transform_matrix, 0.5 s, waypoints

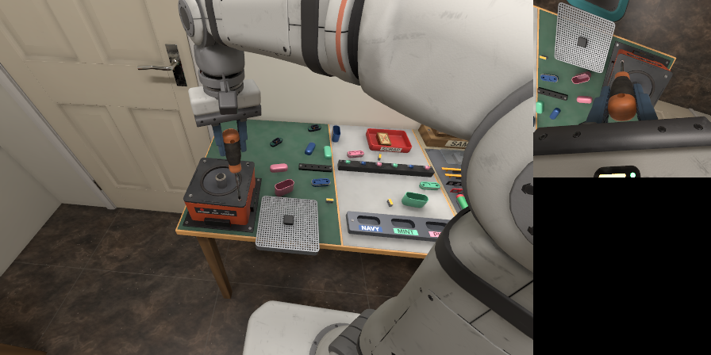R 352 279 268, -1 -1 -100, -43 90 0, 31. Base. Head 8 48. Camera 1 161 580, 66 9 -74, 14 -99 0
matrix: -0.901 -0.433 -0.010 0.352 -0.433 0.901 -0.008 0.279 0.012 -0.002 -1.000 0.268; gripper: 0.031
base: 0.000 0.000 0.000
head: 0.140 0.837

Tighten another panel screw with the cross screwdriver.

matrix: -0.747 0.665 -0.001 0.351 0.665 0.747 0.004 0.275 0.003 0.003 -1.000 0.265; gripper: 0.022
